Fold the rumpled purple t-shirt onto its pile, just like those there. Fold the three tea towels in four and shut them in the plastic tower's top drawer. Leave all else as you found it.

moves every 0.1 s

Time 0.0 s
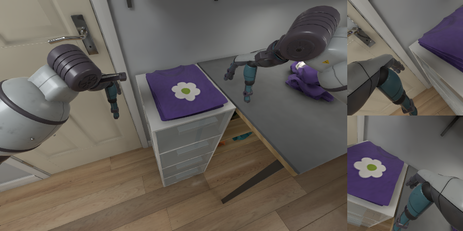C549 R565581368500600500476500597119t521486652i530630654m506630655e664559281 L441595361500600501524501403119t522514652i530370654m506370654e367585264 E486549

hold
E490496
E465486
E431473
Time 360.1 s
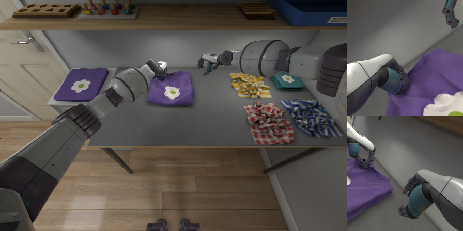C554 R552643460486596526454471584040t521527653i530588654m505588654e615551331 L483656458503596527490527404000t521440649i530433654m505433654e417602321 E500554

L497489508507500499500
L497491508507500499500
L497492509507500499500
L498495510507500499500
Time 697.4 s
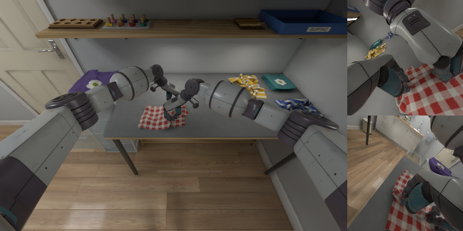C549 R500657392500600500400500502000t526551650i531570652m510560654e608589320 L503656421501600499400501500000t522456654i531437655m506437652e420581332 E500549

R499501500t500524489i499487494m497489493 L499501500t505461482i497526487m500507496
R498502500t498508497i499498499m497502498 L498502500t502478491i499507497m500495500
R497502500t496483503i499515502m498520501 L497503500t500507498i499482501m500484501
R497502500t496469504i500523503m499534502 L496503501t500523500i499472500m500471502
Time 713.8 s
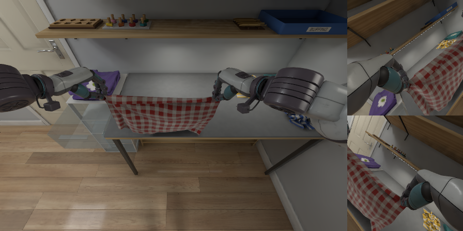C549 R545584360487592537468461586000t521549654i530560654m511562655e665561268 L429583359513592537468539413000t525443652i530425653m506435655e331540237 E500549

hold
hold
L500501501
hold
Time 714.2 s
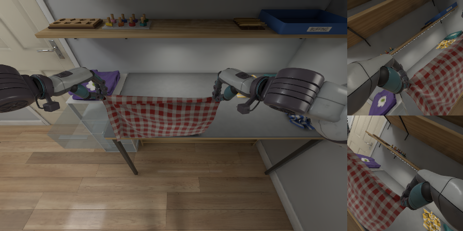C549 R545585359487592537468461586000t521549654i530560654m511562655e665561268 L429584359513592536468539413000t525443652i530425653m506435655e331540236 E500549

hold
hold
hold
hold
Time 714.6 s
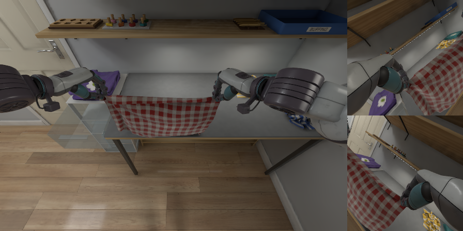C549 R545585359487592537468461586000t521549654i530560654m511562655e665561268 L429584359513592536468539413000t525443652i530425653m506435655e331540237 E500549

hold
hold
hold
hold
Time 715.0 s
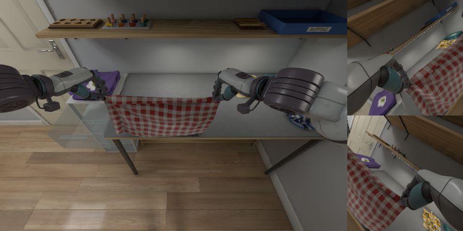C549 R545585359487592537468461586000t521549654i530560654m511562655e665561268 L429584359513592536468539413000t525443652i530425653m506435655e331540237 E500549

hold
hold
hold
hold
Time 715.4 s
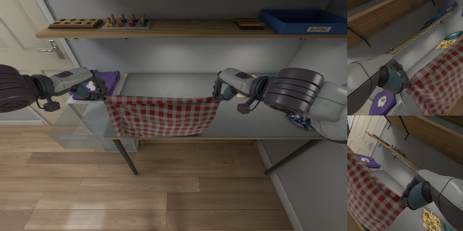C549 R545585359487592537468461586000t521549654i530560654m511562655e665561268 L429584359513592536468539413000t525443652i530425653m506435655e331540237 E500549

hold
hold
hold
hold
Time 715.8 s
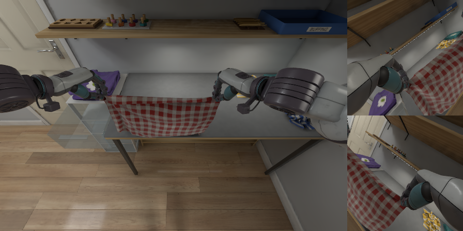C549 R545585359487592537468461586000t521549654i530560654m511562655e665561268 L429584359513592536468539413000t525443652i530425653m506435655e331540237 E500549

hold
hold
hold
hold
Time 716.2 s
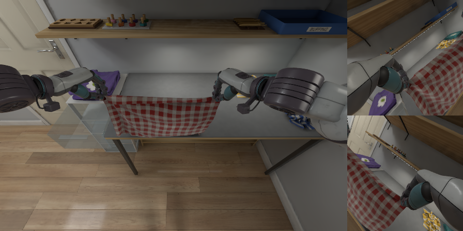C549 R545585359487592537468461586000t521549654i530560654m511562655e665561268 L429584359513592536468539413000t525443652i530425653m506435655e331540237 E500549

hold
hold
hold
hold
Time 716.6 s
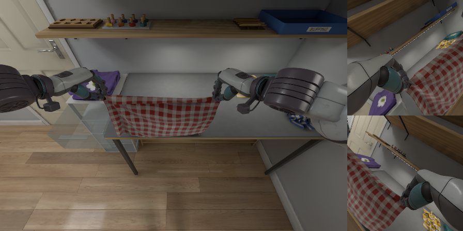C549 R545585359487592537468461586000t521549654i530560654m511562655e665561268 L429584359513592536468539413000t525443652i530425653m506435655e331540237 E500549

hold
hold
hold
hold
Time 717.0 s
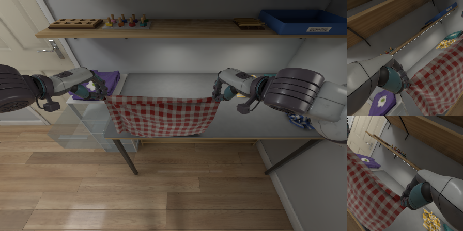C549 R545585359487592537468461586000t521549654i530560654m511562655e665561268 L429584359513592536468539413000t525443652i530425653m506435655e331540237 E500549

hold
hold
hold
hold
